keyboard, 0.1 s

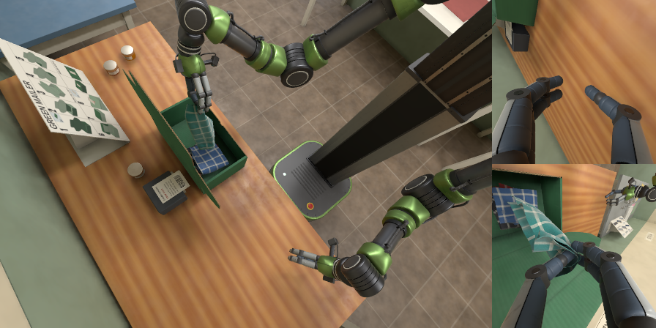R -60 589 371, 24 67 -70, 57 -68 -46, 0, tips 0 -6 147, 12 5 148, -12 6 148. L 268 801 -47, -63 74 21, 71 67 -23, 33, tips 0 25 145, 12 -25 147, -12 -25 147. Base. Camera 934, 11 94 32, 99 -12 0

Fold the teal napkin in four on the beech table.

L> x1
